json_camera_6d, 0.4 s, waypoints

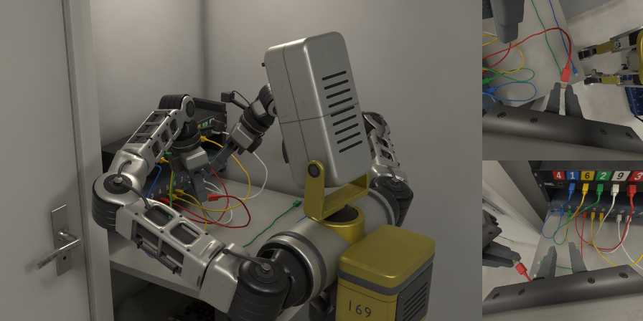R -57 3 1612, -64 67 38, 16 -37 92, 25. L -89 75 1512, 21 87 45, 40 34 -85, 10. Base. Camera 832, 0 -93 -37
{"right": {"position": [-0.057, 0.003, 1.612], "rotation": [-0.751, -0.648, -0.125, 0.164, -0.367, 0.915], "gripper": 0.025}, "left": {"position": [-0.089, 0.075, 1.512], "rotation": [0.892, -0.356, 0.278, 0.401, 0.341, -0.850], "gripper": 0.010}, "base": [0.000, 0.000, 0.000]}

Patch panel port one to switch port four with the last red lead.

{"right": {"position": [-0.027, 0.019, 1.551], "rotation": [-0.738, -0.522, -0.428, -0.267, -0.358, 0.895], "gripper": 0.025}, "left": {"position": [-0.085, 0.074, 1.519], "rotation": [0.896, -0.354, 0.267, 0.391, 0.345, -0.854], "gripper": 0.000}, "base": [0.000, 0.000, 0.000]}
